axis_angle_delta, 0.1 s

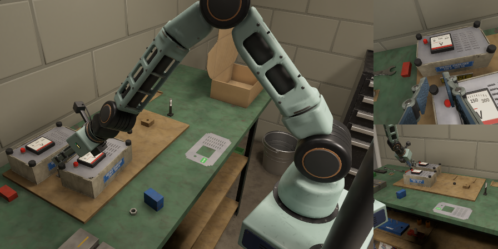R 630 295 126, 69 24 -68, 32 -95 0, 32. Base. Camera -85 584 691, 55 -64 -53, -74 -67 5

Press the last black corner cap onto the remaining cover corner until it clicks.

position: 1.6 -4.0 1.6; rotation: 0.07 0.10 -0.99 4.0; gripper: 3.8
base: 0.0 0.0 0.0
